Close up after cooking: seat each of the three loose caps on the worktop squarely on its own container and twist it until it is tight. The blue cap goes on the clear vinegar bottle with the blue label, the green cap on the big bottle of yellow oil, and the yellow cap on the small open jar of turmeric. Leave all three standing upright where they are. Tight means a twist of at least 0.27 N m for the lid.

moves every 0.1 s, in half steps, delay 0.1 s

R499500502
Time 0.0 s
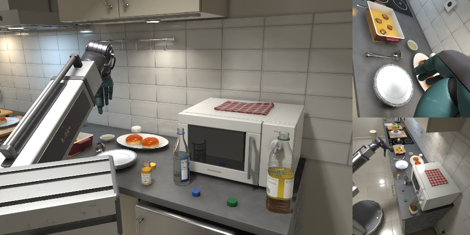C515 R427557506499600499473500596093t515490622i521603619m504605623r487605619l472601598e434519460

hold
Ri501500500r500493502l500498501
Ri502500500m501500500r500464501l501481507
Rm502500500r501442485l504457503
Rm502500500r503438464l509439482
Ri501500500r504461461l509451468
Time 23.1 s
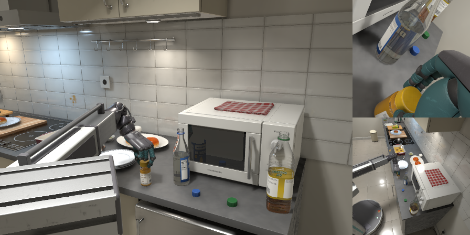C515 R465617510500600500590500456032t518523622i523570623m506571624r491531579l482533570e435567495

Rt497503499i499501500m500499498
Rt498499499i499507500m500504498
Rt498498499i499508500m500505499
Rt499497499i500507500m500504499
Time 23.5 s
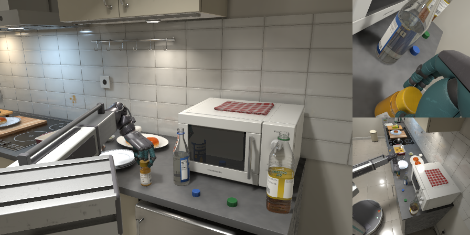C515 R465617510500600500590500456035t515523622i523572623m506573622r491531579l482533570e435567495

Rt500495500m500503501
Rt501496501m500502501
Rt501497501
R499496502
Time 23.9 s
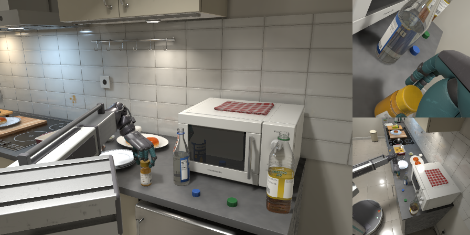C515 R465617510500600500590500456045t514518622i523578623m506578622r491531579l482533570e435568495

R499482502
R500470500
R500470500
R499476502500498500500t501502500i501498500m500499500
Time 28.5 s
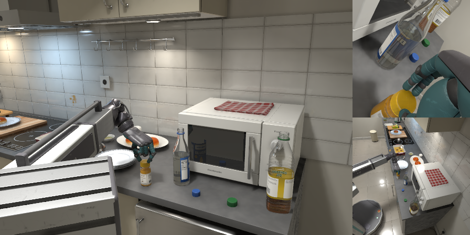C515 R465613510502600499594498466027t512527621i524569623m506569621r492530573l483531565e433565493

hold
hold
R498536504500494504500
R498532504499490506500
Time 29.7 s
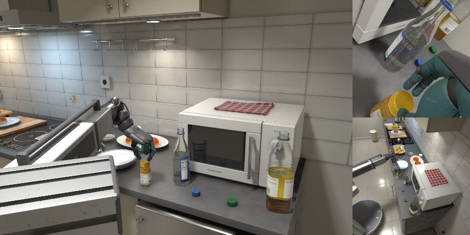C515 R465610510500600500597500475028t514527621i524570623m506569622r491530573l482531565e433562489

R535470474500486500500t501497501i500502500m501503501l500501502
R561480455500474500500t501497501i500502500r500501503l500501502
R584490438498462499500t500497500i500502500m501503500l500501502
R595498432498454499500t500498500i500501500r500500502l500501504
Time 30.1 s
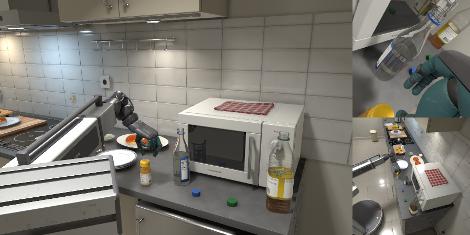C515 R472604504500600500599500486034t515524622i524572623m506572623r491531576l482532567e439557480

R602508436500444500500t500497500i500502500m500503500
R604514443501432498500i500501500l500500502
R595520458501426498500t500497500i500503500m500503500
R584526473501422498500t500499500i500501500m500501500
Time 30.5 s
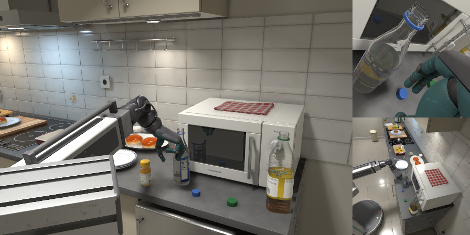C515 R494604491499600500596501528039t515521622i524575623m507575623r491531578l482533570e458558458

R572532490501422498500t500498500i500502500m500502500
R561536500501424498500
R549546504501432498500t500498500i500502500m500502500
R534554502501446498500
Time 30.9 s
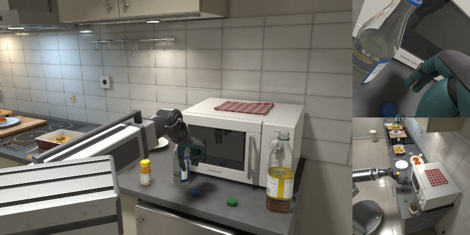C515 R510611487499600499565501576043t515519622i524577623m507577623r491531578l482532570e479563445

R516550498500466500500
R503536499500486500500
R496520500
hold
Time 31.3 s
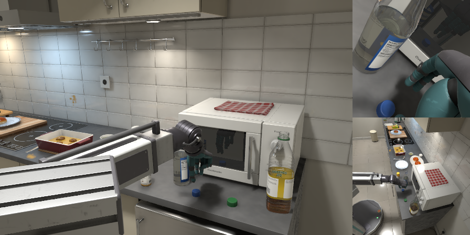C515 R514620487500600500542500591045t515518622i524578623m507578623r491531578l482532570e489571443

R499502502500500500500
hold
hold
R497518503
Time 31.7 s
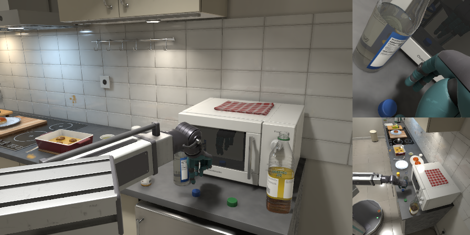C515 R514621487500600500542500591045t515518622i524578623m507578623r491531578l482532570e489571442

R497538503
R498552504
R498558504
R498550504
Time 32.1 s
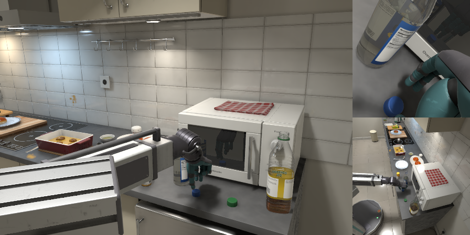C515 R514628487500600500542500591045t515518622i524578623m507578623r491531578l482532570e488577443

R499534502t500502500i500498500m500499500
R497518501t500505500i500495500m500495500
hold
R499500502t500504500i500495500m500495500
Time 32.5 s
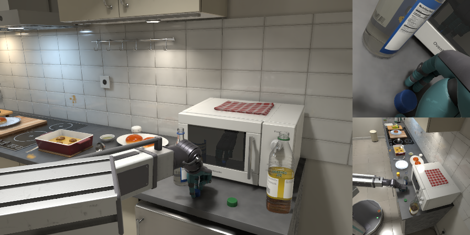C515 R514636487500600500542500591042t515519622i524576623m507577623r491531578l482532570e488584443

Rt500504500i500495500m500495500
Ri500495500m500495500
Rt500504500i500495500m500495500
Rt500504500i500495500m500495500
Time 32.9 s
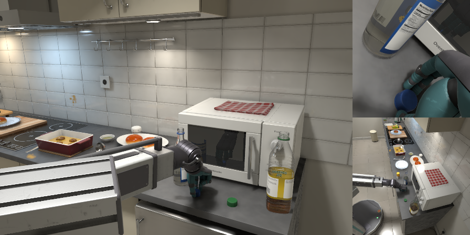C515 R514636487500600500542500591031t515524622i524569623m507570623r491531578l482532570e488584443

Rt500504500i500495500m500495500
Rt500502500i500499500m500499500
Rt501507498i499497499m500498499r500499498l501500499
Rt502512496i499496499m499496498r500499496l501499496
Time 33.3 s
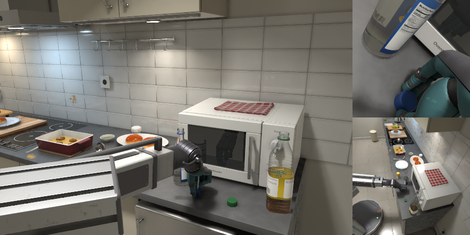C515 R514636487500600500542500591026t515525623i524566623m507567623r491531578l482532570e488584443

Rt502513496i499494499m499495498l502499496
Rt501513497i499492499m499493498r500499496l502499496
Rt501512497m500493498r500499496l501499496
Ri499492498r500499496l501499496
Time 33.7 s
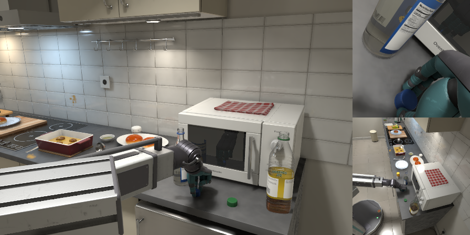C515 R514636487500600500542500591025t515527622i524567623m506567623r492530575l483531566e488584443

Rr500499496l501499496
R499498502m500494498r500499496l501500496
R497482501r500499496
R497464501r500499496l500500498
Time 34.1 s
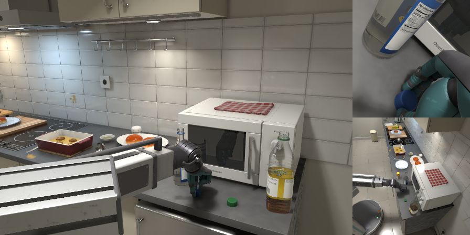C515 R514636487500600500542500591024t515527622i524566623m506566623r492529570l484530561e488583443

R496438500r500499496l500500498
R496416500
R495394502r500500497l500501499
R495382502500498500500
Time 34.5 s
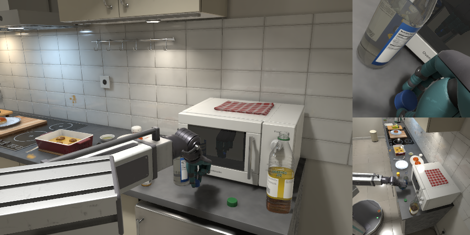C515 R514623487500600500542500591024t515527622i524566623m506566623r492528567l484530557e488573442

R492378503500494500500
R490380507499492502500t500513496r500501497
R489378515499488502500
R488380523500480500500
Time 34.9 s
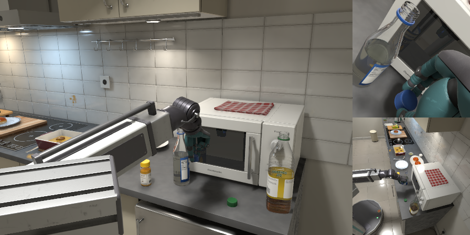C515 R512598488500600500539500592024t515527622i524566623m506566623r492528565l483531557e488552443

R483384534500468500500
R477396547500454500500
R472424564499438502500
R469454576499428502500
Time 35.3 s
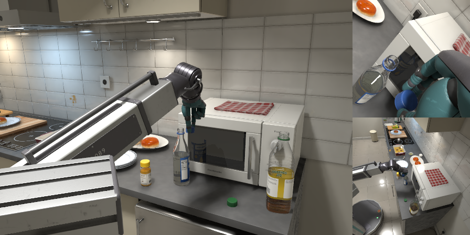C515 R509573494501600500517500599024t514527622i524565623m506566623r492529564l483531556e491531449

R472476575500432500500
R475488563500442500500
R483500543499458502500t502512497
R489510526501474503500
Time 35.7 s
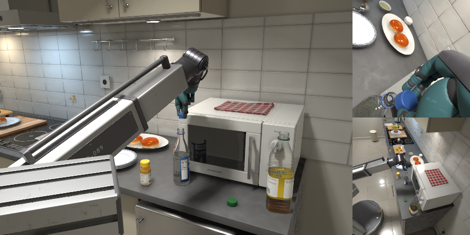C515 R503566508501600500469501595024t514527622i524565623m506566623r492529564l483531556e499524465

R493508512502488501500
hold
hold
hold
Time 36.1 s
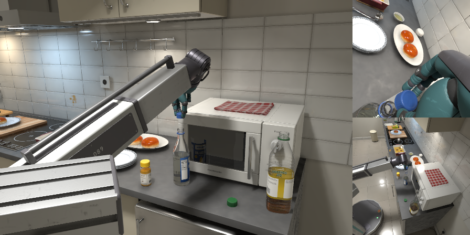C515 R501567511500600500458500591024t515527622i524565623m506566623r492529564l483531556e501525469

R498516504
R498534504
R498544504
R498546504
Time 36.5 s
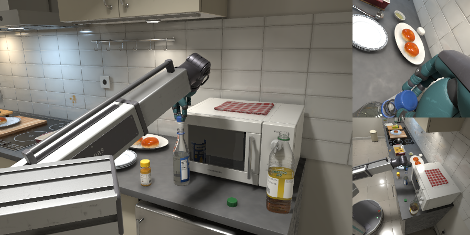C515 R501572512500600500458500591024t515527622i524565623m506566623r492529564l483531556e501528470

R497540503
R497530503
R498522504
R499520502
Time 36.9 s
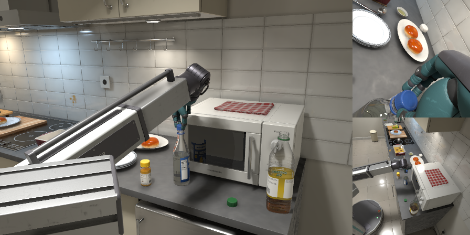C515 R501579512500600500458500591024t515527622i524565623m506566623r492529564l483531556e501535469

hold
hold
hold
Rt501510497i499495499m500496499
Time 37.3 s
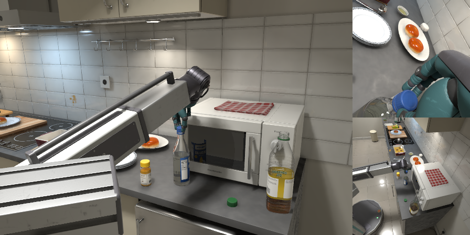C515 R501581512500600501458500591024t515527622i524565623m506566623r492529564l483531556e501537469

Rt500503500i500498500m500499500r500500499
Rt500499500i500501500m500501500r500500499l499500500
Rr499500500l499500500
Rt500499500i500501500m500501500r499500500l501500500
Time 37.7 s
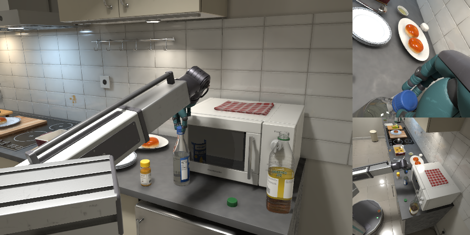C515 R501581512500600501458500591026t514525622i524566623m506567623r492529564l482531556e501537469

Ri500501500m500501500r500500501l501500500
Rt500497500i500503500m500503500r501500500
Rt500496500i500506500m500506500r500500503l500500502
Rm500505500r499501505l500500508
Rt501499500i499503500r499501505l500499508
Ri499501500l500501507
